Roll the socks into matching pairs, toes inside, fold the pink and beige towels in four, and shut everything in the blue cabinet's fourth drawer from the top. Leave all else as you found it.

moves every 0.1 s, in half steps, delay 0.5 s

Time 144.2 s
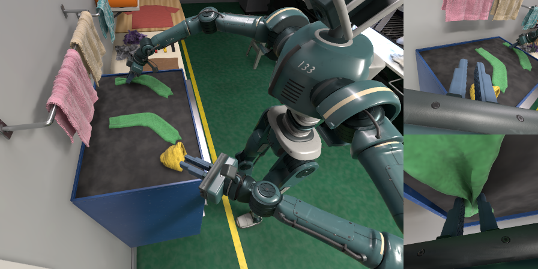C552 R411668465443582491516500401020e512598485 L493618320416518551552500585013e604594257

R500502500500500500497
hold
R500500500
hold
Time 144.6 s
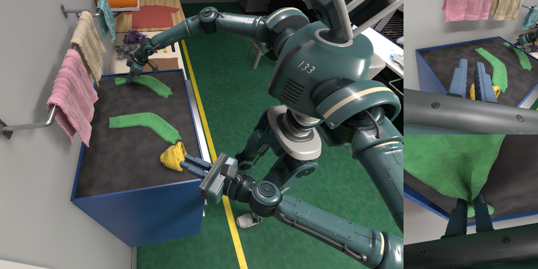C552 R411668465443582491516501401010e512598485 L493618320416518551552500585013e604594257

R500502500500500500497
hold
hold
R500500500500500500505
R500490500
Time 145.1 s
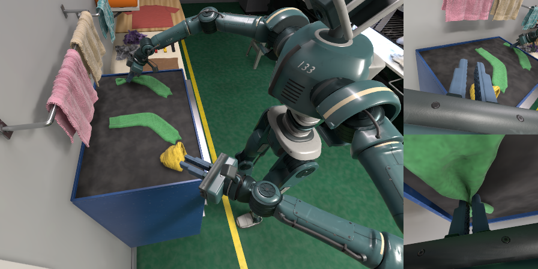C552 R411668465443582492516501401006e512598485 L493618320416518551552500585013e604594257

R500462498498500502505
R502436498
R507428497500500502500
R507432495500500502500
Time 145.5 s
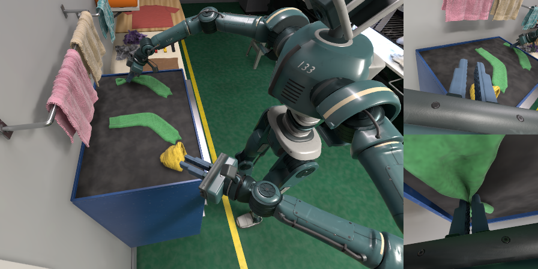C552 R411668465443582492516501401005e512598485 L493618320416518551552500585013e604594257

R509436494498500502500
R511436494498502502500
R512438492499502504500
R514442492499502504500
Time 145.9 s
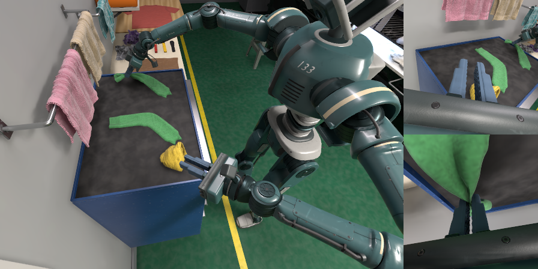C552 R412658465442581491516500401006e513594488 L493618320416518551552500585013e604594257

R518442489499502504500
R523438486499504504500e519466518
R526438480499504504500
R531438477499504504500
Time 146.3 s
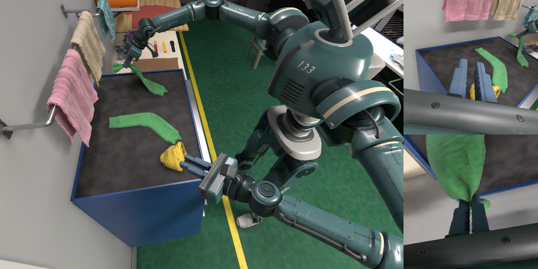C552 R414644464441580491515499401006e516587493 L493618320416518551552500585013e604594257

R535440474499504504500
R538440472499504504500
R538442469500504502500
R540444469500504502500
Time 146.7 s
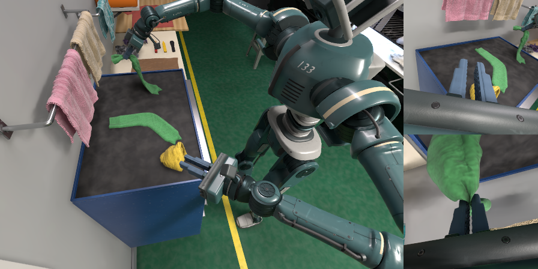C552 R418631461438578492512500401006e520580497 L493618320416518551552500585013e604594257

R543448467499504504500
R543452465499504504500
R545454464499504504500
R546460462499504504500
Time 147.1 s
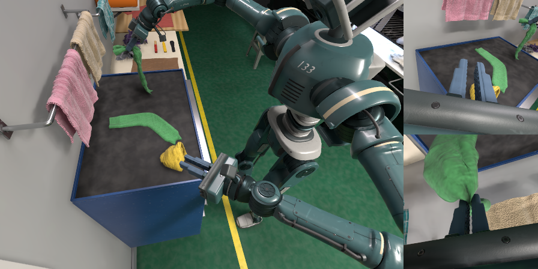C552 R425619456435576494510500400006e525575500 L493618320416518551552500585013e604594257

R544466461499504504500e507476497
R544472461500504502500
R542480461500504502500
R542486461500504502500
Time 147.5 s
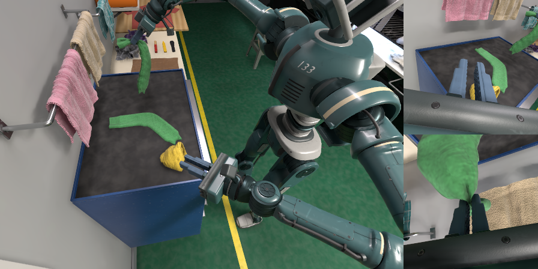C552 R436606448433574496506500400006e528571502 L493618320416518551552500585013e604594257

R540492461500504502500
R543496457500506502500
R546498452500506500500
R546498448500506498500
